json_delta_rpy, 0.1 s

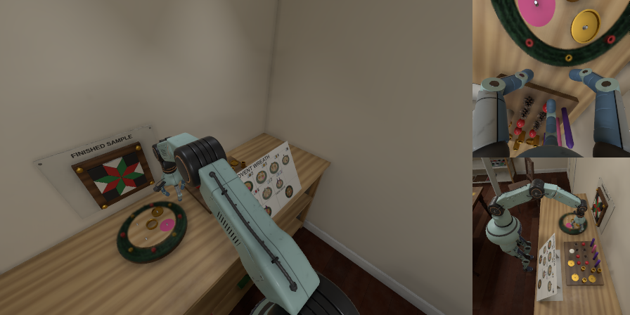R 652 -69 122, 1 1 -100, 99 -17 1, 65, tips 0 -41 147, 35 21 147, -35 20 146. Base. Camera 30 148 782, 56 -57 -60, -71 -70 0

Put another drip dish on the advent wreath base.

{"arm": {"position": {"x": -7.6, "y": -25.4, "z": 3.7}, "rotation": {"roll": 0.3, "pitch": -0.2, "yaw": -2.2}}}
